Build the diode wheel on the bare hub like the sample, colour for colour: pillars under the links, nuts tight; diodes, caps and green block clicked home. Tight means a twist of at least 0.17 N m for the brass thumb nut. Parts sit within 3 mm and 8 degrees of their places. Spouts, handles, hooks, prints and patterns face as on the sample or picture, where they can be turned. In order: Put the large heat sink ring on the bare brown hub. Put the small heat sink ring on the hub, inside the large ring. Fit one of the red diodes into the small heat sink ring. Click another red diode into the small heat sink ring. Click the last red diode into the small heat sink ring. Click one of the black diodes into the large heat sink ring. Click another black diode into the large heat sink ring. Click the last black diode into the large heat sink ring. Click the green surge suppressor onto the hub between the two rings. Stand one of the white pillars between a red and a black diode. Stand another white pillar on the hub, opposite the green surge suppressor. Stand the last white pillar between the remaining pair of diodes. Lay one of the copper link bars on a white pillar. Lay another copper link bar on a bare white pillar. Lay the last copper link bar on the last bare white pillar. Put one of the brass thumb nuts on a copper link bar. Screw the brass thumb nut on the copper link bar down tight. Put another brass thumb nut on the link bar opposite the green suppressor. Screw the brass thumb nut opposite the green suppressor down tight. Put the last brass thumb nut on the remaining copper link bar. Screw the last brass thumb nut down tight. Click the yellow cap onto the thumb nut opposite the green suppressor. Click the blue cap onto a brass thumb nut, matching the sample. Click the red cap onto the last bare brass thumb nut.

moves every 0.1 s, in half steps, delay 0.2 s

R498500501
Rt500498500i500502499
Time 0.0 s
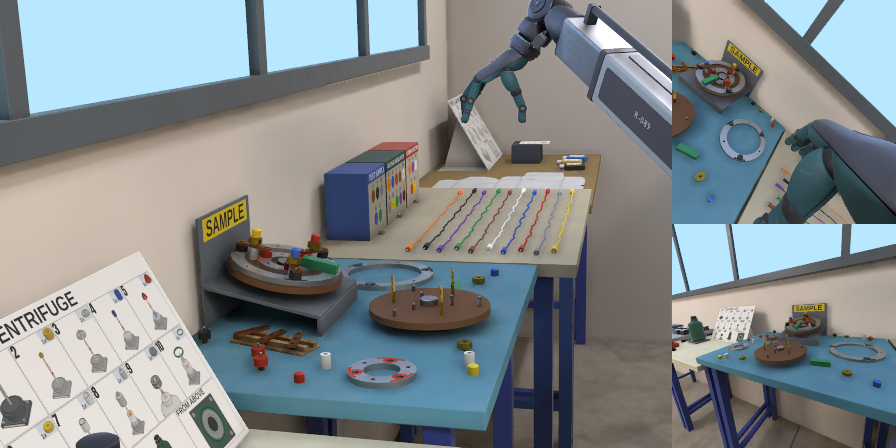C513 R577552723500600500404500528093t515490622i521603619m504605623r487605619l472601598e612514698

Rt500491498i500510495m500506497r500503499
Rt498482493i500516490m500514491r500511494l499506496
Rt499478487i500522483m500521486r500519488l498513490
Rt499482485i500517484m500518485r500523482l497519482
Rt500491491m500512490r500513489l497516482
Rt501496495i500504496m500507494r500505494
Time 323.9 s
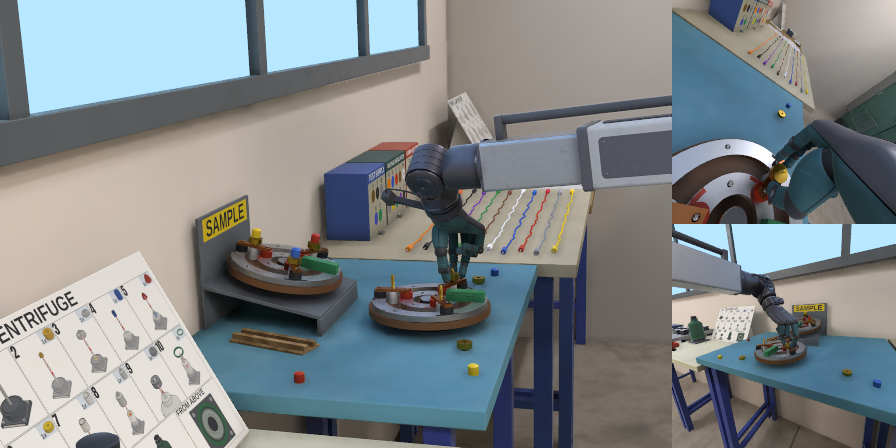C513 R547614657500600499554501584028t516526622i523570624m506570623r492530571l482531563e557561620

R500500500501396502500r500501503l500500504
R500500500501396502500
R501500502499396503500l500501502
R501500502499396503500
R499500503499400503500
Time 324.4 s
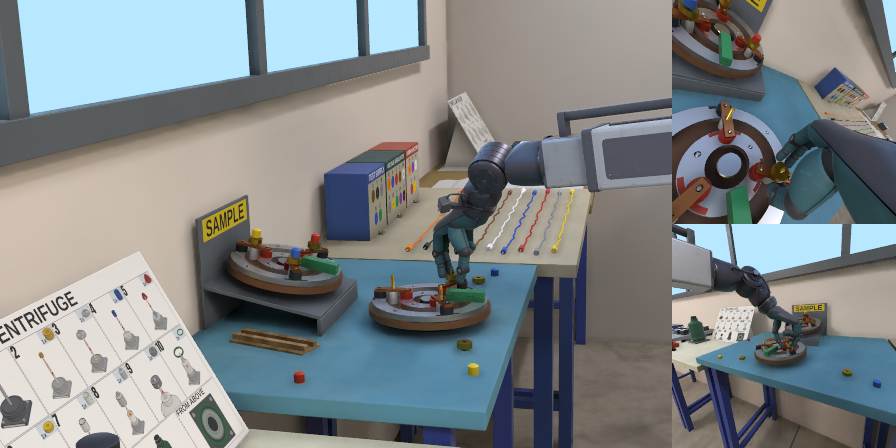C513 R547614656501600499450501587030t515525622i523570623m506570622r491532578l482532570e582561619

R499500504499400503500
R499498503499396503500
R499498503499394503500
R497500503497394503500
R496500501496394501500
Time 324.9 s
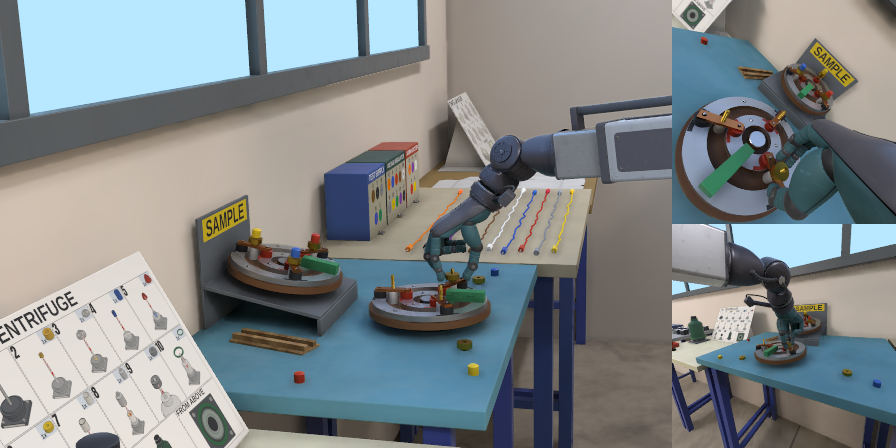C513 R548614656501600501400501508030t515525622i523570623m506570622r491532578l482532570e592561637

R498500501497396499500
R498500501497396499500
R498500501497394499500
R498500501497394499500
R499500503497396497500
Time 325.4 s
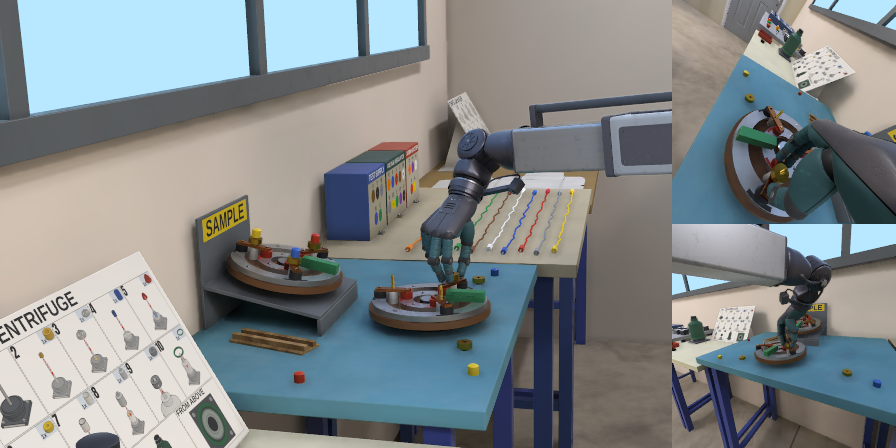C513 R548614656499600501439501421030t515525622i523570623m506570622r491532578l482532570e580561660

R498500501497406497500m500501501
R496498501497420499500
R498498501497450499500
hold
hold
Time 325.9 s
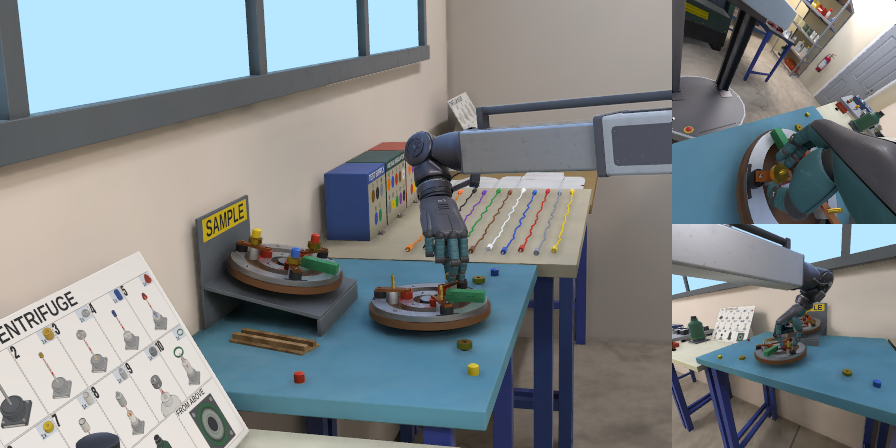C513 R547613657499600500519500402030t515525622i523570623m506570623r491532578l482532571e558561666

Rt500501500i500501500m500498499
R497500499499504498500t500505500i500498500m500494499
R497500499500506500500m500495500
R498500501500508500500t500504500m500496500
R501500502500514500500t500499500i500497500m500496500
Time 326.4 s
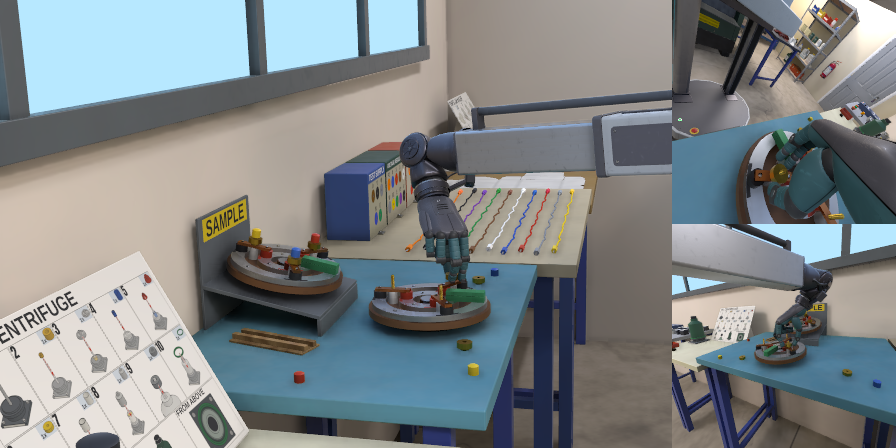C513 R547614656500600499520499402025t515528622i523569623m506566622r491532578l482532571e556562666

R500500500500520500500m500495500
R500500500500538500500m500501500
R501502502502556499500i500497500m500501500
R501502502500578500500
R498500501500594500500i500497500
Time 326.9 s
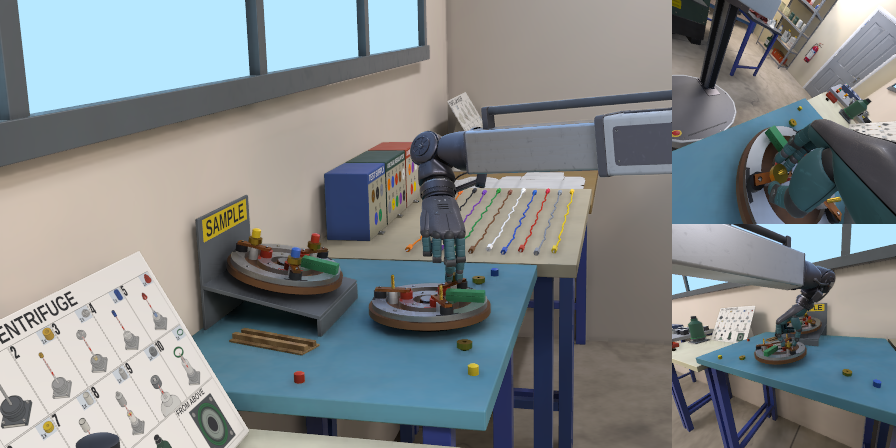C513 R547614657500600500496500400022t515527622i523566623m506564623r491532578l482532571e561562667

R500500500500602500500i500497500
R500500500501602502500t501504499i499500500m500497499
R500500500501604502500t502511497i499497499m500494498r500499497l501500498
R500500500501604502500t503516495i499493498m500491496r500499496l502499496
R500500500503604501500t502517495i499492498m500491497r500499496
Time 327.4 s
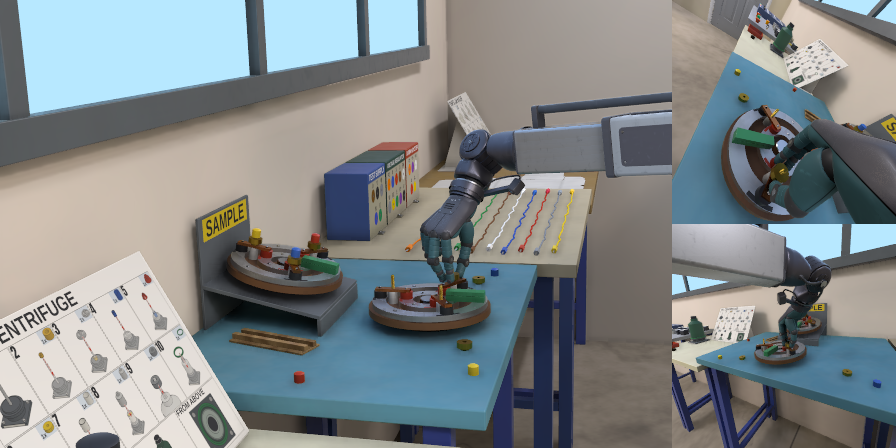C513 R547614657501600499420500440020t515529621i523564623m506564623r491532578l482532570e581561659

R500500500503604501500i499491498m499491497r500499496l502499496
R500500500502602499500r500499496l502499496
R499500498502602499500r500499496l501499496
R499500498503600501500m500491496r500499496l501499496
R497500499503598501500r500499496l501500497
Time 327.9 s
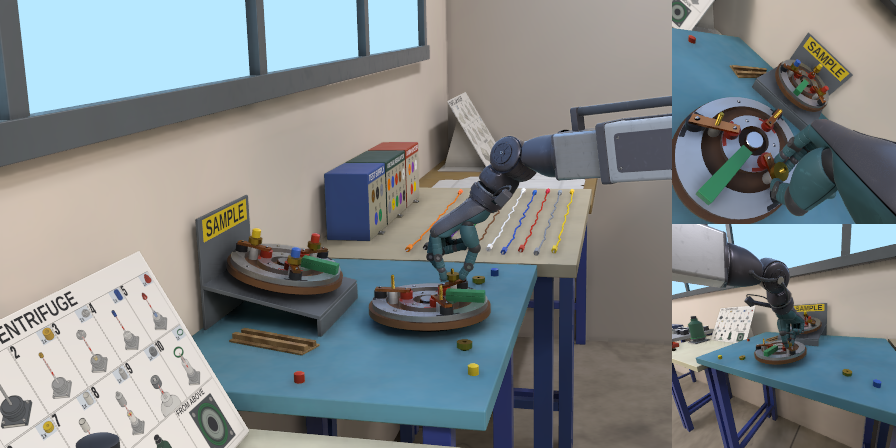C513 R547614657501600498406501533016t514532621i524564623m506563623r492530573l483530564e592561637

R498500501502600499500t503514495r500499496l501500497
R498500501502602499500r500499496
R498500501501602497500
R498500501501604497500r500500496l500501499
R498500501501604497500
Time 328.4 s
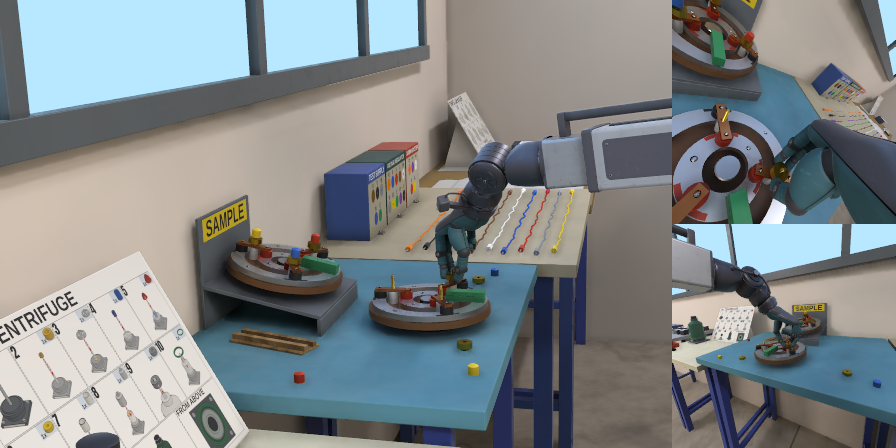C513 R548614656499600498472501596016t515532621i524564623m506562623r492529568l484530559e582561619

R498500501501602497500
R499500503501604497500
R499500503499604496500
R499500503499604496500
R499500503499602498500
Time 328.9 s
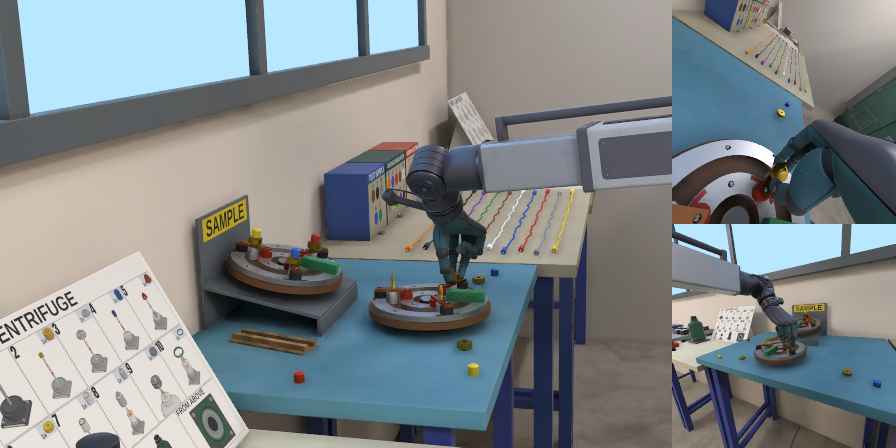C513 R547614656498600500564501577016t515531621i524563623m506562622r492529565l483531557e557561619

R500500500499592498500
R501498502497578499500
R499498503497550499500
Rt502516494m500493498r500500497
hold
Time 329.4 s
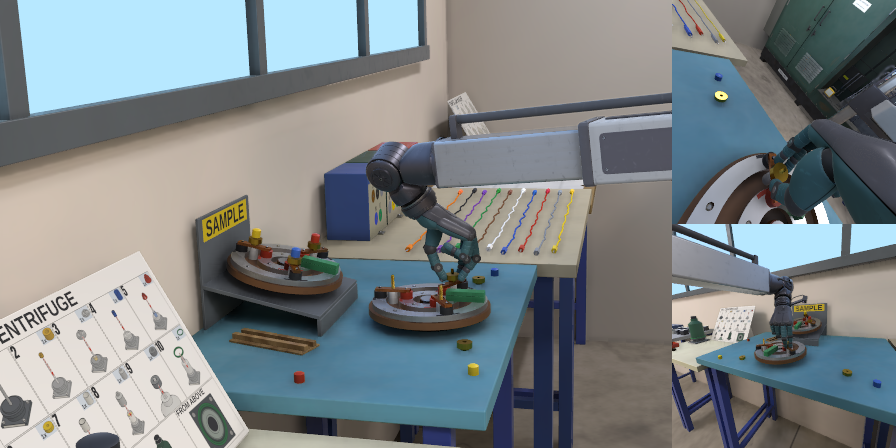C513 R547614656499600500600501505016t514531621i524563623m506562622r492529565l483531557e542562637

Rt502511496i499495498m500495498l500501500
Rt502509497i499496499m500496498r500500499
R500500500499498498500t501503499i500498500m500498499l500500501
R500500500499496498500t500501500i500500501m499500500r500500501l500499501
R501500502500492500500t500499500m500501500
R501500502500486500500i500501500
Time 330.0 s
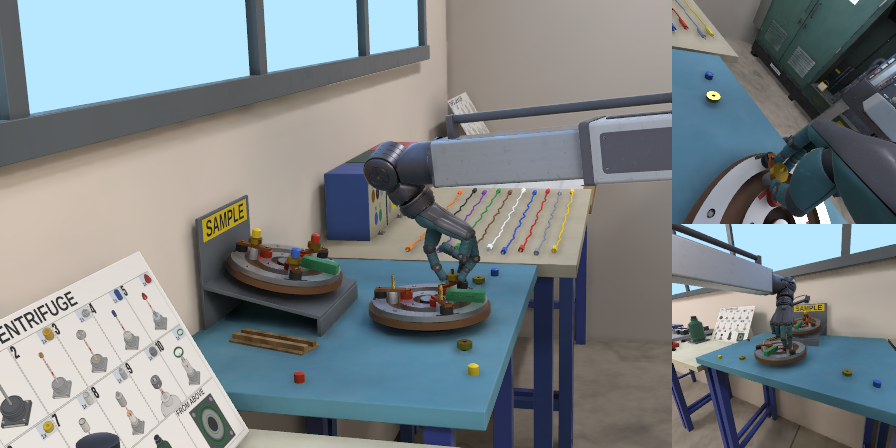C513 R547614656500600500600500502018t514530621i524564623m506562623r492529564l483531557e541562639

R500500500500472500500m500501500l501500500
R500500500500454500500t500498500i500503500m500503500
R498500501500430500500t500496500i500507500m500506500r500500503l500500502
R498500501500408500500t500495500i500508499l500501508
R500500500501398502500t501498500i500505499r499502509l500501506
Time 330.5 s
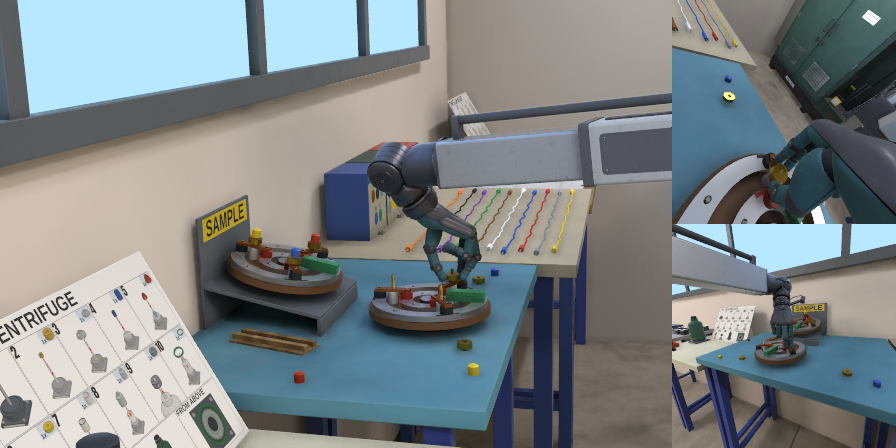C513 R548614656500600500597500524022t514528622i524565623m506564623r493529565l483530557e543562633

R499500498501396502500i500501499l500500506
R499500498503394501500i500498500m500501500r499502506l500501507
R500502500503394501500t499498501r499501504l500501506
R500502500501396502500t499500500
R500502500500394500500r500500501l500501502
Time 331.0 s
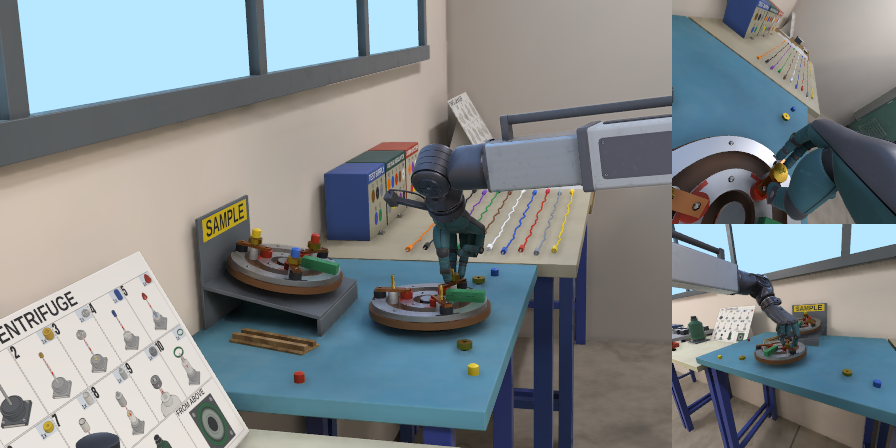C513 R547614657500600499538501592030t516525622i524571622m506568622r492531575l482531566e562561618

R500500500501394502500l500501502
R501498502499396503500
R499498503499398503500
R499500503499400504500
R499500503499398503500
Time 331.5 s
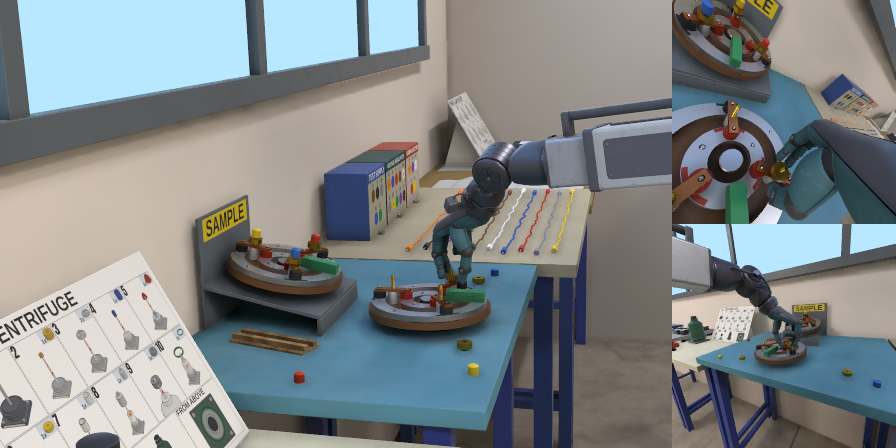C513 R548614656501600499443501582030t515525622i524570623m506570623r491531578l482532570e585561621

R499498503499396503500
R497498503499396503500
R496500501497396503500
R498500501496394501500
R499500503497394499500
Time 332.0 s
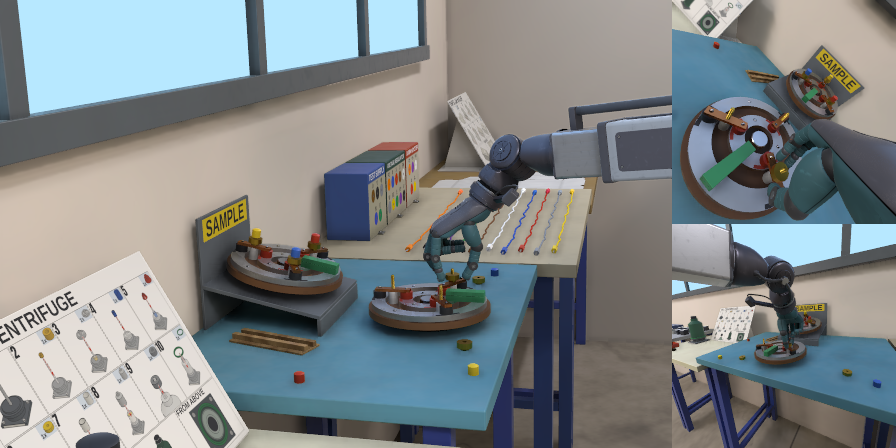C513 R548614656501600501400501500030t515525622i524570623m506570623r491531578l482532570e592561642

R498498501497394499500
R498498501497394499500
R496500501497396499500
R496500501497396499500
R498500501497404497500
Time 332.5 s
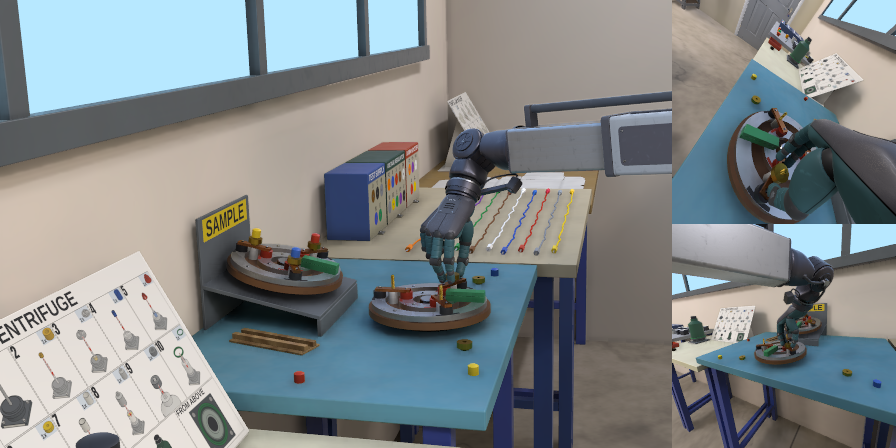C513 R548614656499600501446501416030t515525622i524570623m506570623r491531578l482532570e576561663

R497498499497418497500
R497498499499448498500
R498500501499480498500
hold
hold
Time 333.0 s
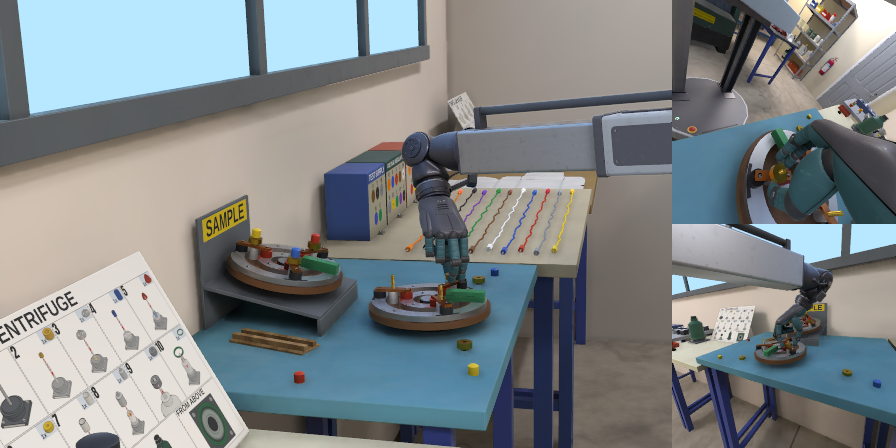C513 R547614657499600500521500402030t515525622i524570623m506570623r491531578l482532570e556561666

R500500500499502498500i500501500m500499500
R500500500500504500500t500504500i500498500m500496500
R500500500500506500500m500495500
R498498501500508500500t500504500m500495500
R498500501500512500500t500504500i500497500m500495500
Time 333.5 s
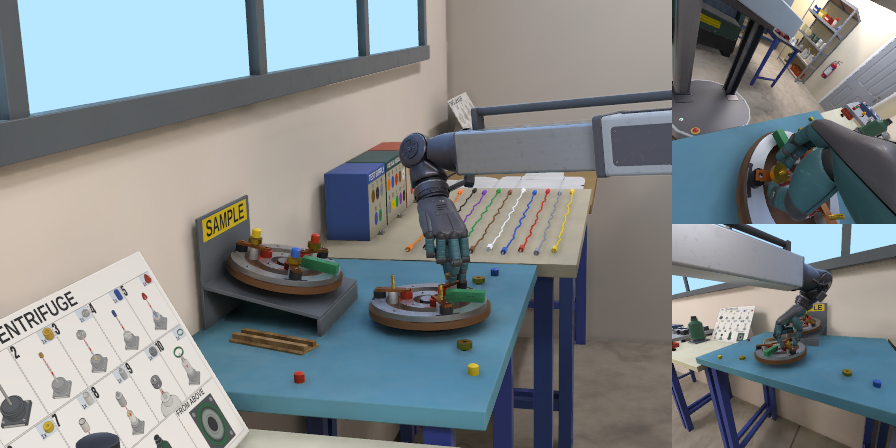C513 R547614657500600500521500402028t515526622i524570623m506569623r491531578l482532570e556562666

R500500500500520500500m500495500
R500500500500538500500t500499500i500497500m500499500
R500500500500558500500i500497501m500501500
R500502500500578500500i500497500
R500502500500594500500i500496500
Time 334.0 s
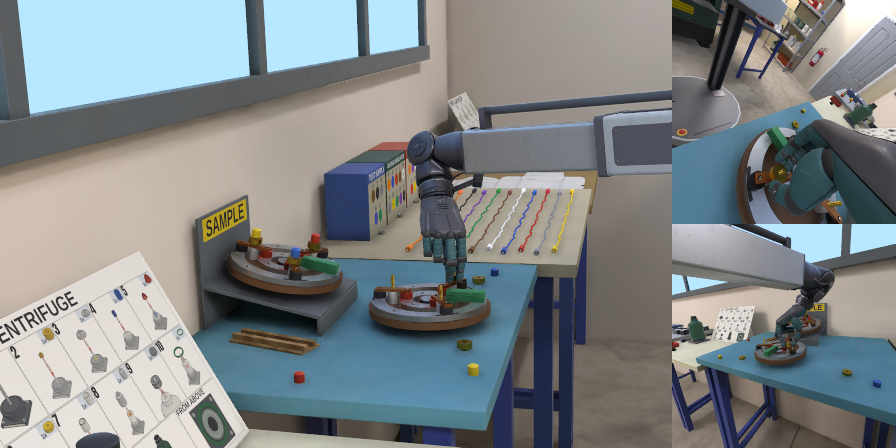C513 R547614657500600500502500400020t514529622i524566623m506563623r491531578l482532570e560561667

R500500500501602502500i500495499
R500500500501602502500t501504499i500499500m500497499
R501500502501604502500t502511497i499496499m500493497r500499497l501500498
R500500500501604502500t502517494i498493498m500491496r500499496l501499496
R500500500501604502500t502517494i498491498m499490496r500499496l502499496
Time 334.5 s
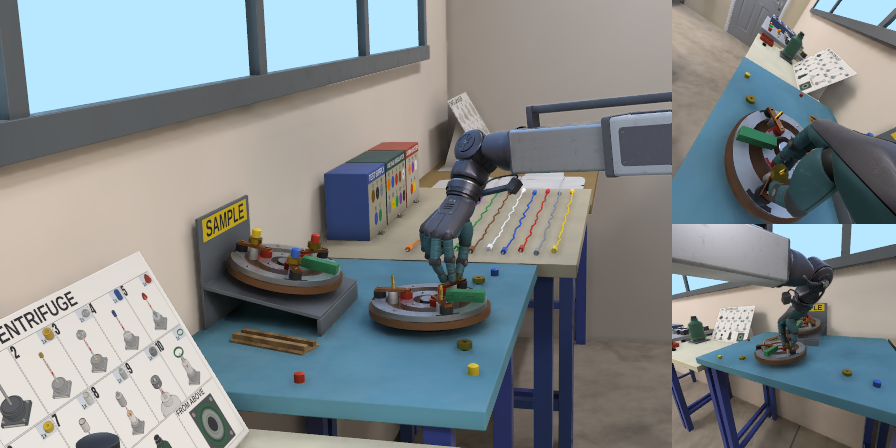C513 R547614656500600500433500426020t514528622i524562623m506564623r491531578l482532570e581561659

R500500500502604499500r500499496l502499496
R500500500502602499500r500499496l501500496
R500500500503602501500t502515495m500490496r500499496l501499496
R501500502503600501500r500499496l501499496
R500500500502598499500r500499496l501500496
